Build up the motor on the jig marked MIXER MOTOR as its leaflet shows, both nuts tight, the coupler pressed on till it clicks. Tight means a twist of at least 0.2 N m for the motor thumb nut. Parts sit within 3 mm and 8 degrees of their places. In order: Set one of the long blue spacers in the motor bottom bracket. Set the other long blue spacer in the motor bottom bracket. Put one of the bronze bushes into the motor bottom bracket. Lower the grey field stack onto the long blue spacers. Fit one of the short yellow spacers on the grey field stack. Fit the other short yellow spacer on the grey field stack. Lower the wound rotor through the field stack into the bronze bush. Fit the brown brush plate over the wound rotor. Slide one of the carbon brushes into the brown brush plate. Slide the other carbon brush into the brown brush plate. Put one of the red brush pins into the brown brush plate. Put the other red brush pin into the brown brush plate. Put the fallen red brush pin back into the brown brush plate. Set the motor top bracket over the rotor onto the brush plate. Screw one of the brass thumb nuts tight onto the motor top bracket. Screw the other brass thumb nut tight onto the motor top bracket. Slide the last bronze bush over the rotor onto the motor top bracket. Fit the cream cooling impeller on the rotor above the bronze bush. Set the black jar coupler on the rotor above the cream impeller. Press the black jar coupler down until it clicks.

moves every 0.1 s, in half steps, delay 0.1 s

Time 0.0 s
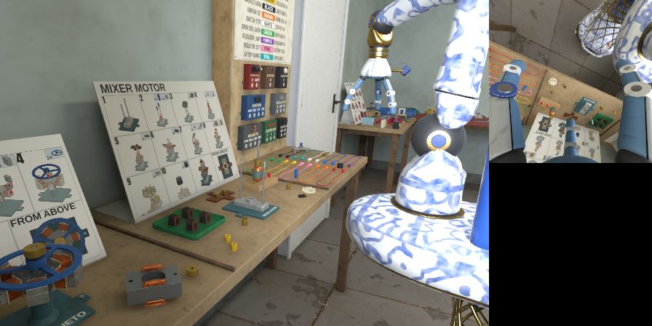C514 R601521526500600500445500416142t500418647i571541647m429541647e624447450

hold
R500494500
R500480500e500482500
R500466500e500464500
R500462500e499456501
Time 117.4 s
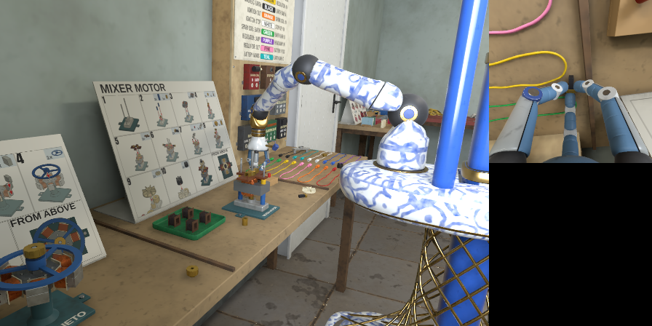C514 R517597608500600500406500467011t500487647i512507647m488506648e552493547

Rt500503498i494496497m507496496
Rt500506496i490494494m512493494
hold
Rm510495494
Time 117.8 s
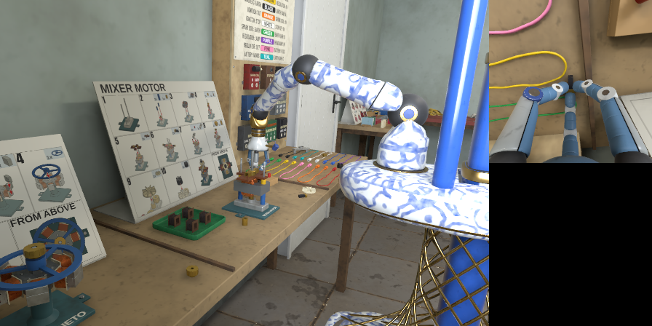C514 R517598608500600500406500467009t500488646i512506647m489506647e552493547

Rt500506497i490496495m510495494
hold
Rt500507497
hold
Ri489496495m511494494
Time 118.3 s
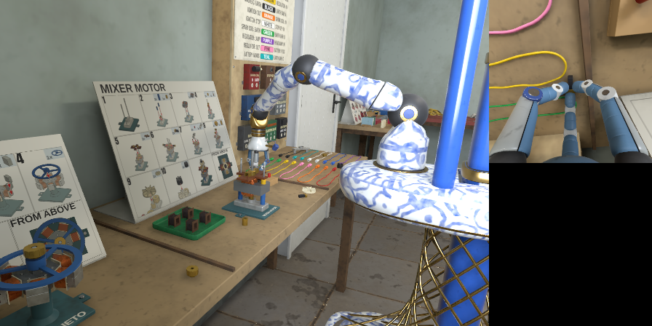C514 R517598608500600500406500467008t500488646i511506646m489505647e552493547

R499486498500504500500
R499464496500512500500t500507496i489496494
R497446484500526500500
R492438465500544500500
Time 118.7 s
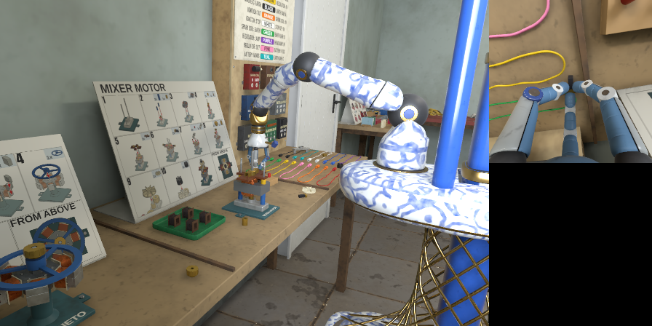C514 R517593607500600500404500473008t500489646i511506646m489505647e552491546

R484438449500554500500e498464440
R481444438500558500500e496470434
R480450434500558500500e498472434
R481452433500558500500e501474435
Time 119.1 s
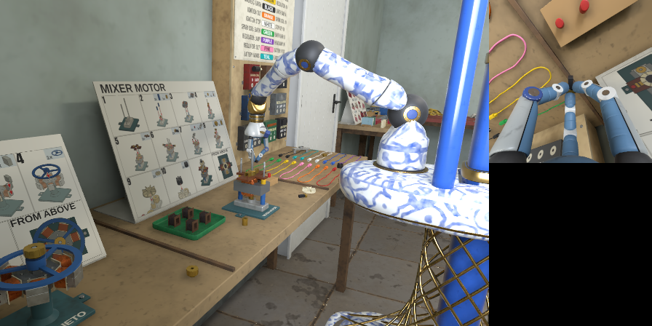C514 R513580596500600501401500512008t500489646i511506646m489505647e552483535

R482454430498558501500e502476436
R480454431498558501500
R480454431499558498500
R480454431499558498500
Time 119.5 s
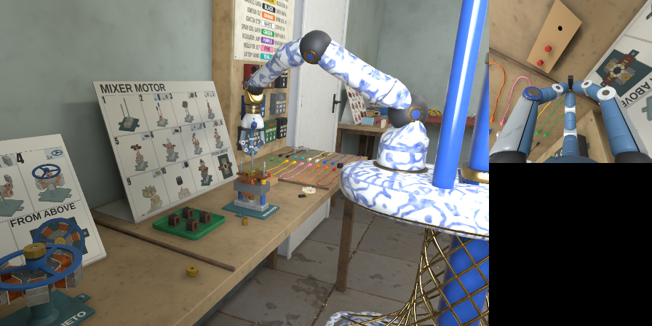C514 R509570582499600501415499552008t500489646i511506646m489505647e552478521

R480454431500558500500
R481454433500558500500
R483458441498548501500e509494451
R486468454498532501500
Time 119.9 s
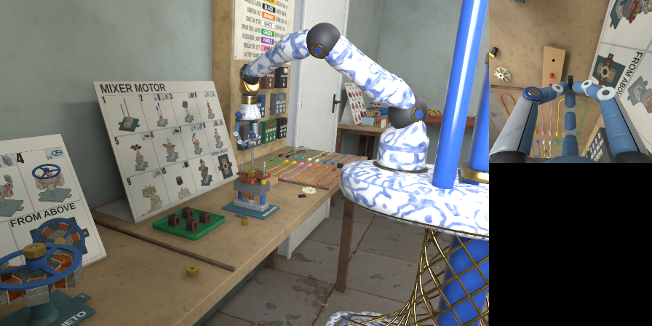C514 R505560567500600501444499583008t500489646i511506646m489505647e555474509

R492482471500518500500
R497492487
hold
hold
